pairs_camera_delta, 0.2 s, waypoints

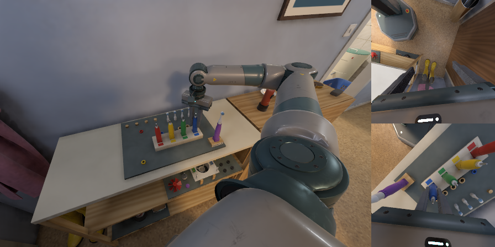R 49 -1 716, 0 72 70, -88 -33 34, 25. L -635 322 151, 0 72 70, -72 48 -50, 128. Base. Head -44 44. Camera 594, 0 -72 -70

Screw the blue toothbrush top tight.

R: position x=+0 y=+0 z=+0 rotation rx=-0.1 ry=+42.3 rz=+41.0 grip=-25 | L: position x=+0 y=+0 z=+0 rotation rx=+0.0 ry=+0.0 rz=+0.0 | base forward=+0 left=+1 turn_left=+0.1
